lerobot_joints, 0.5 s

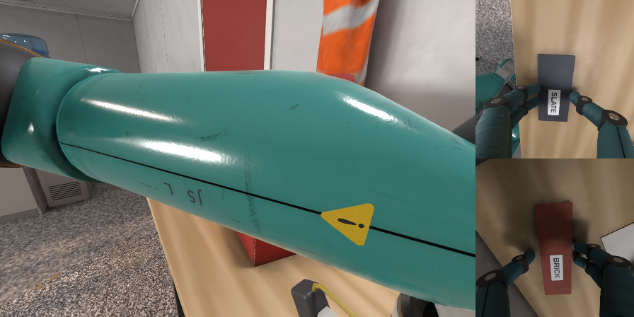R joints 32 105 -90 65 -25 43 9, 167 -761 20, 1 0 -100, -31 95 0, 60, tips 0 -40 146, 12 37 147, -12 37 146. L joints 80 14 -82 110 -116 90 61, 253 -76 25, 0 0 -100, 63 -78 -1, 44, tips 0 31 146, 12 -30 147, -12 -31 147. Torso joints 463. Base. Camera 199 11 290, 93 11 -35, 12 -99 0
{"right_j1.pos": 32.3, "right_j2.pos": 104.9, "right_j3.pos": -90.5, "right_j4.pos": 64.9, "right_j5.pos": -24.5, "right_j6.pos": 43.0, "right_j7.pos": 9.5, "right_grip.pos": 47, "right_thumb_x.pos": 0.0, "right_thumb_y.pos": -39.5, "right_thumb_z.pos": 145.8, "right_index_x.pos": 11.5, "right_index_y.pos": 37.5, "right_index_z.pos": 146.8, "right_middle_x.pos": -11.5, "right_middle_y.pos": 36.7, "right_middle_z.pos": 146.4, "left_j1.pos": 79.7, "left_j2.pos": 14.2, "left_j3.pos": -82.4, "left_j4.pos": 109.6, "left_j5.pos": -115.5, "left_j6.pos": 90.0, "left_j7.pos": 60.6, "left_grip.pos": 35, "left_thumb_x.pos": 0.0, "left_thumb_y.pos": 31.1, "left_thumb_z.pos": 145.6, "left_index_x.pos": 11.5, "left_index_y.pos": -29.9, "left_index_z.pos": 146.7, "left_middle_x.pos": -11.5, "left_middle_y.pos": -30.8, "left_middle_z.pos": 146.7, "t1.pos": 462.7, "forward.pos": 0.0, "left.pos": 0.0, "turn_left.pos": 0.0}

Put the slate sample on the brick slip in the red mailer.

{"right_j1.pos": 32.0, "right_j2.pos": 104.5, "right_j3.pos": -90.6, "right_j4.pos": 64.7, "right_j5.pos": -24.2, "right_j6.pos": 42.6, "right_j7.pos": 9.4, "right_grip.pos": 35, "right_thumb_x.pos": 0.0, "right_thumb_y.pos": -30.0, "right_thumb_z.pos": 145.8, "right_index_x.pos": 11.5, "right_index_y.pos": 30.5, "right_index_z.pos": 146.7, "right_middle_x.pos": -11.5, "right_middle_y.pos": 32.9, "right_middle_z.pos": 147.5, "left_j1.pos": 79.6, "left_j2.pos": 14.1, "left_j3.pos": -82.5, "left_j4.pos": 109.5, "left_j5.pos": -115.5, "left_j6.pos": 90.0, "left_j7.pos": 60.6, "left_grip.pos": 16, "left_thumb_x.pos": 0.0, "left_thumb_y.pos": 21.4, "left_thumb_z.pos": 145.6, "left_index_x.pos": 11.5, "left_index_y.pos": -27.6, "left_index_z.pos": 146.8, "left_middle_x.pos": -11.5, "left_middle_y.pos": -26.1, "left_middle_z.pos": 146.8, "t1.pos": 462.7, "forward.pos": 0.1, "left.pos": 0.1, "turn_left.pos": 0.0}
